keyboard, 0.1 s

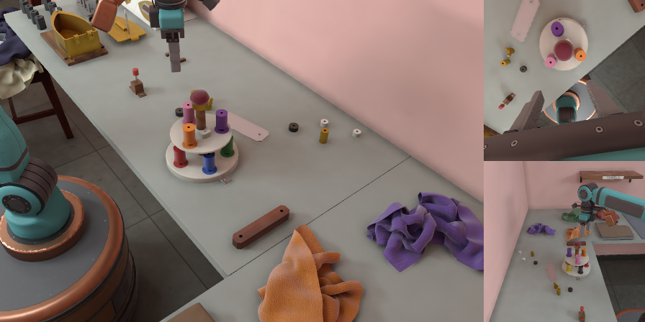R -133 518 877, 0 100 0, 12 0 -99, 68. Base. Camera 817, 2 69 73, 100 -3 0

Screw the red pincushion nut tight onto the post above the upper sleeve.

esc
